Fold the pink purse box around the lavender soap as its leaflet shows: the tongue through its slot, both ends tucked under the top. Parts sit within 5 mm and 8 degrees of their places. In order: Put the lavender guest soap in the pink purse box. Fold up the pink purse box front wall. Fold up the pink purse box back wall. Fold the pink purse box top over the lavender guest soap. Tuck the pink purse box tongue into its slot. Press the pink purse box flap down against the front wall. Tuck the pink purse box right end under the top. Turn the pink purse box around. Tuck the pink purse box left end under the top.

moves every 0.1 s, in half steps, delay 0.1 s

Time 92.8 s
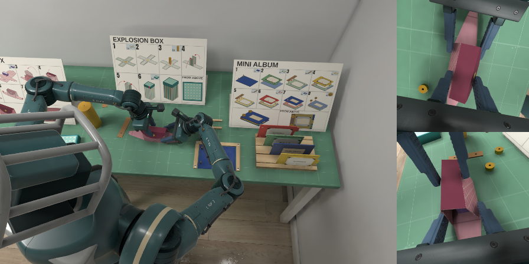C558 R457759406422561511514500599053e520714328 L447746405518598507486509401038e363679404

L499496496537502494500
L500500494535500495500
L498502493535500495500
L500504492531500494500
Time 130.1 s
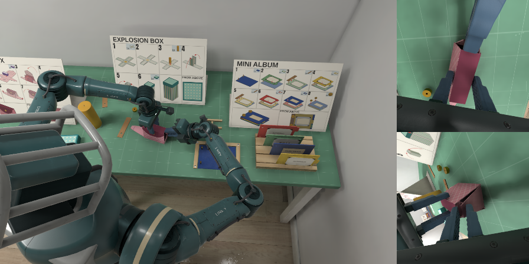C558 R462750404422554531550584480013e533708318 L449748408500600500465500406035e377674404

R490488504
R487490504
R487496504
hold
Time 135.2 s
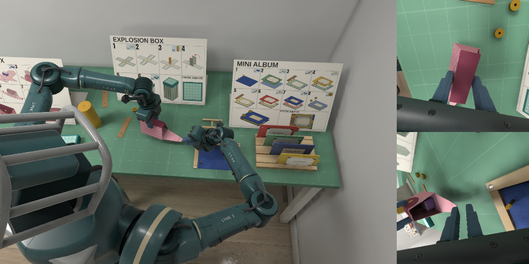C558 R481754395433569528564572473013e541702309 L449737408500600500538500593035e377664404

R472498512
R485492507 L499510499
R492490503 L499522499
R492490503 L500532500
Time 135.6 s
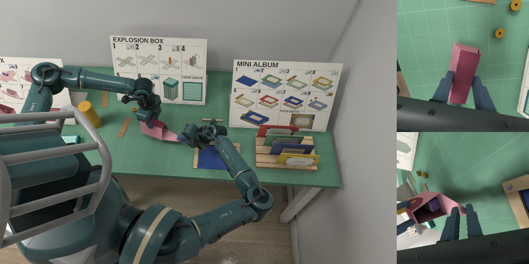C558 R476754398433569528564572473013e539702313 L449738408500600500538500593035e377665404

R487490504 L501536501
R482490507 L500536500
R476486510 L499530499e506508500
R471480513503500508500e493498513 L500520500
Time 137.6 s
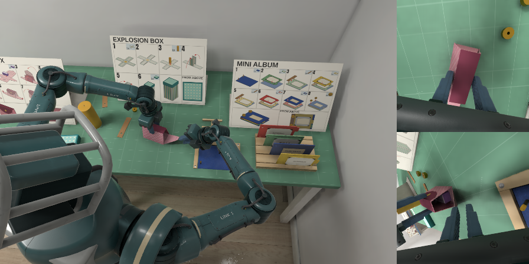C558 R479753396434569528564572473013e540701311 L449748408500600500538500593035e378669404

hold
R499500501
R493504502
R487508504
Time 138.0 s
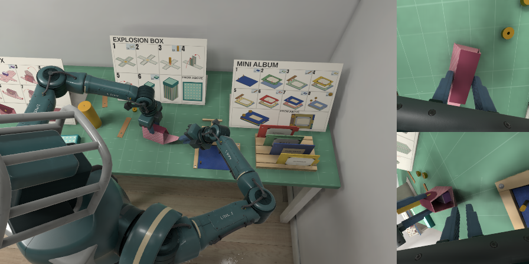C558 R479754396434569528564572473013e540701312 L449748408500600500538500593035e378669404

R485510505
R485508505
R487500504
R485496505
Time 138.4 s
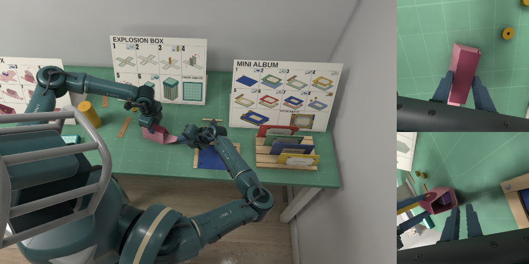C558 R476755397434569528564572473013e539702313 L449748408500600500538500593035e378669404

R486490506501500501500
R485490507
R480488509501502504500
R476490510503502506500
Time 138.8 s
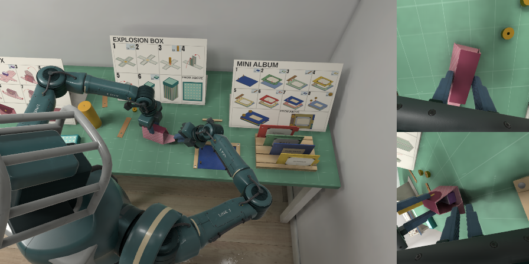C558 R472753399433569528563573474013e538702315 L449748408500600500538500593035e378669404

R475492512503500506500
R475492512502498507500
R475494512503500511500
R473496510506500517500
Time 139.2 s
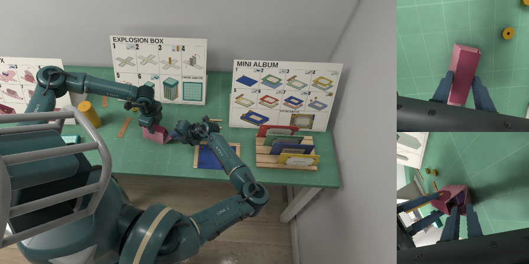C558 R467751401430565529559576475013e536703317 L449748408500600500538500593035e378669404

R475496509507500518500
R479496510506502514500
R483494509504500510500
R486492506503500506500
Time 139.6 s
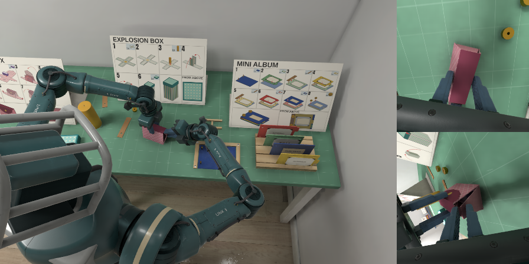C558 R462750403423555533550584478013e534708317 L449748408500600500538500593035e378669404

R487490504
R486488506501500501500
R486492506
R489498506
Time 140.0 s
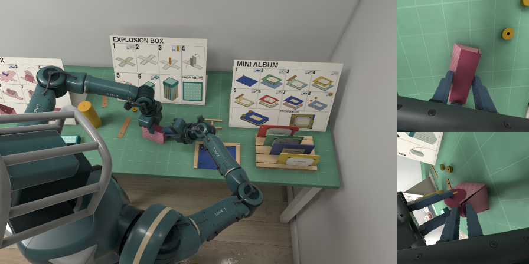C558 R460748404422553533549585479013e533708318 L449748408500600501538500593035e378669404

R492500503
hold
hold
R506498497
R515498493499500496500
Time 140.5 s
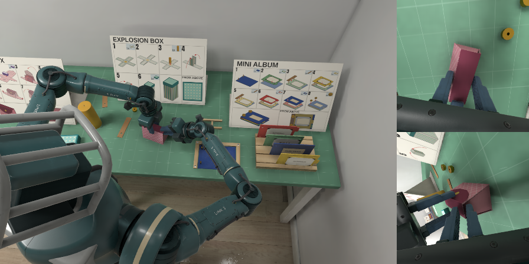C558 R458748405422553533549585479013e532708319 L449748408500600500538500593035e378669404

R538506484497500492500
R557512475496500487500
R573520470493500485500
R579524467491500480500
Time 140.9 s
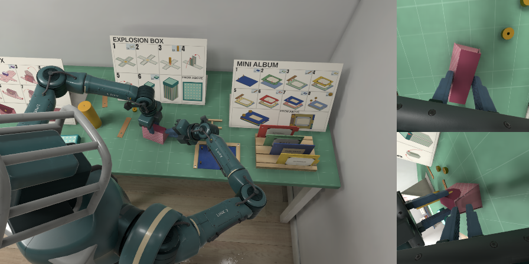C558 R466749401425558532553581478013e536706315 L449748408500600500538500593035e378669404

R574524469493500482500
R560518475494500486500
R534510485
R513504496
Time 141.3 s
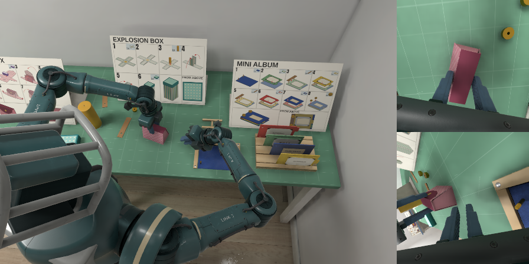C558 R481754395433568529563573473013e541702309 L449748408500600500538500593035e378669404

R500502500499500499500
hold
hold
R500486500 L500502500500500500535
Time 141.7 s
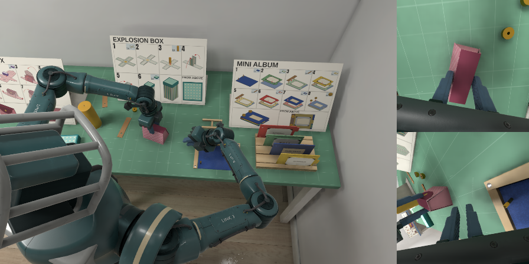C558 R483754394434570528564572473013e542701308 L449748408500600500538500593035e378669404

R500472500 L500498500
R500460500 L501488501
R500456500 L501472501
R500450500e509472503 L500454500
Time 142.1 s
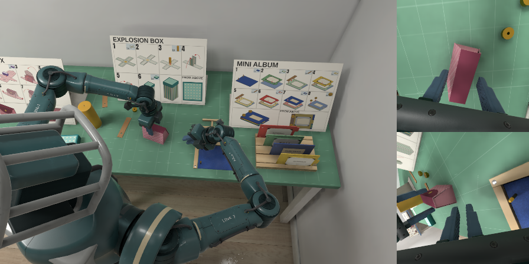C558 R483749394434570528564572473013e543699308 L449747408500600500538500593057e378668404

R501452499 L500434500
R500458500 L501418501
R500468500 L500412500
R500482500 L500422500
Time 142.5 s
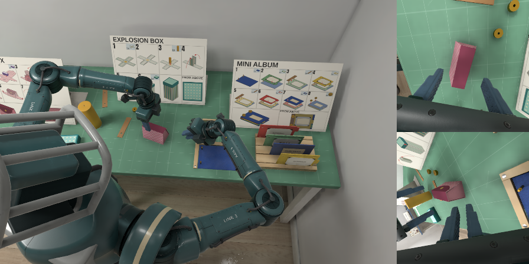C558 R483739394434570528564572473013e544694308 L449733408500600501538499593070e376662403

L500440500
L501466501
hold
hold
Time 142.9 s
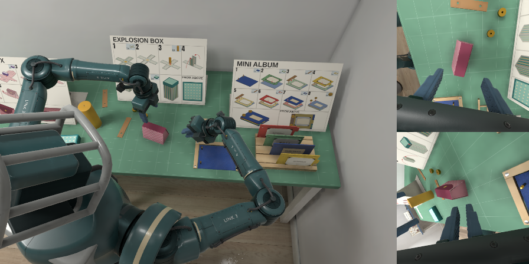C558 R483737394434569528564572473013e545693308 L449720408500600501538500592070e375656402

hold
hold
L500500500
hold
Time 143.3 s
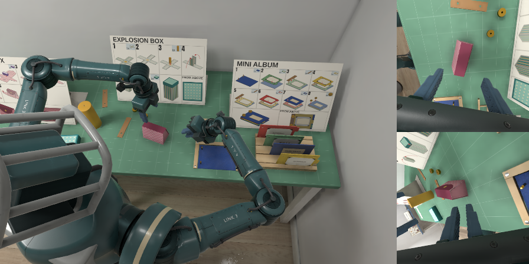C558 R483737394434569528564572473013e545693308 L449720408500600501538500592070e375656402

hold
hold
hold
hold
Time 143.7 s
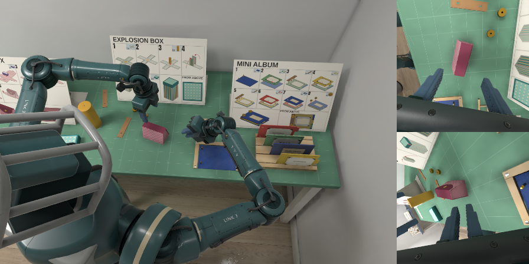C558 R483737394434569528564572473013e545693308 L449720408500600501538500592070e375656402

done
